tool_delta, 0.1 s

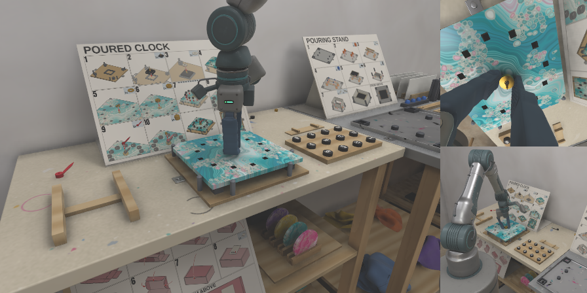R 26 243 582, 2 99 12, 16 -12 98, 26. Base. Camera 280, -1 39 92, 100 2 0

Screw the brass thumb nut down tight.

R501499500500500499513 B500500500
